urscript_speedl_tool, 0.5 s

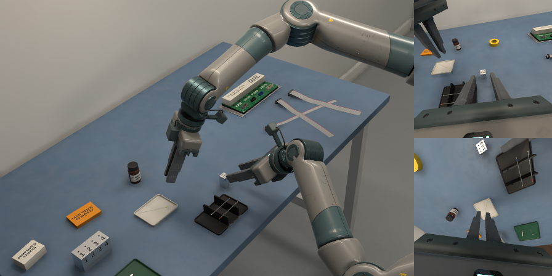R -156 922 1084, -37 93 -4, 24 5 -97, 14. L 24 955 1119, -60 61 51, 65 0 76, 44. Camera 1030, -4 60 80, 100 6 0

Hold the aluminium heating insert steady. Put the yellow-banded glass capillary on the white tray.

speedl(in_tool([0.000, 0.001, -0.001, 0.00, 0.00, 0.00]), a=5) # right
rq_move(227) # right
speedl(in_tool([0.014, 0.001, -0.051, 0.00, 0.00, 0.00]), a=5) # left
rq_move(168) # left
